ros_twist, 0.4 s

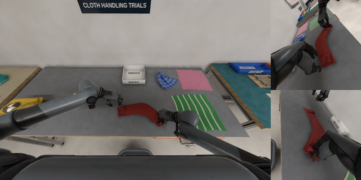R 350 -183 819, 0 0 -100, 70 71 1, 1, tips 17 36 125, 24 53 125, 6 53 125, -13 48 122. L 430 138 908, 1 1 -100, -31 95 0, 36, tips 17 -21 123, 26 -73 125, 6 -73 125, -15 -73 121. Base. Head 0 52. Camera 124 1 1456, 62 0 -79, 0 -100 0

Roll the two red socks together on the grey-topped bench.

right_twist: {linear: {x: 0.002, y: 0.002, z: 0.013}, angular: {x: -0.06, y: 0.05, z: 0.00}}
right_gripper: {position: 0.000}
right_thumb: {thumb_x: 0.005, thumb_y: 0.024, thumb_z: -0.018}
right_index: {index_x: -0.003, index_y: -0.014, index_z: -0.008}
right_middle: {middle_x: 0.000, middle_y: -0.008, middle_z: -0.004}
right_ring: {ring_x: 0.000, ring_y: 0.000, ring_z: 0.000}
left_twist: {linear: {x: 0.005, y: 0.012, z: 0.017}, angular: {x: 0.00, y: 0.00, z: 0.07}}
left_gripper: {position: 0.036}
left_thumb: {thumb_x: 0.000, thumb_y: 0.000, thumb_z: 0.000}
left_index: {index_x: 0.000, index_y: 0.000, index_z: 0.000}
left_middle: {middle_x: 0.000, middle_y: 0.000, middle_z: 0.000}
left_ring: {ring_x: 0.000, ring_y: 0.000, ring_z: 0.000}
cmd_vel: {linear: {x: 0.000, y: 0.000}, angular: {z: 0.000}}
head: {pan: 0.00, tilt: 0.00}
